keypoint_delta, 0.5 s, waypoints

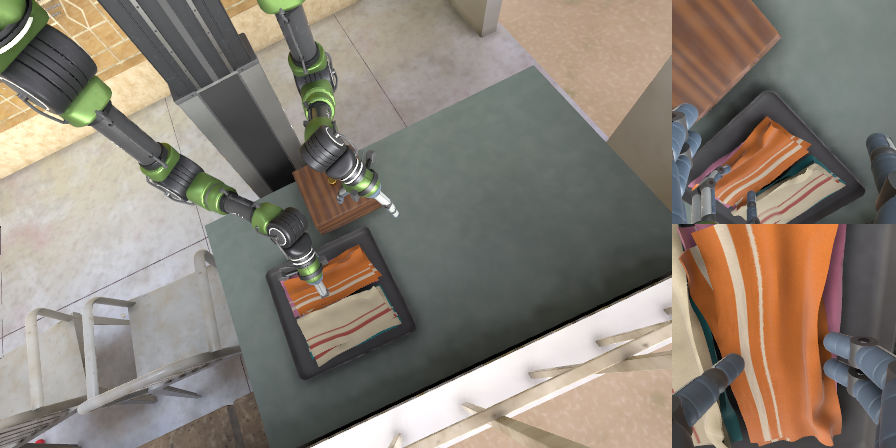R -258 1027 277, 0 100 0, -36 0 93, 62, tips 0 -40 145, 12 39 147, -12 39 146. L -104 890 426, 0 100 0, 91 0 -42, 126, tips 0 75 145, 12 -74 147, -12 -74 147. Base. Camera 1081, -19 90 38, 98 20 0

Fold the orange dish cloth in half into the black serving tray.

R500518499503499495499500503t500500500i500501500m500501500 L500500500t500500500i500500500m500500500 B500500500
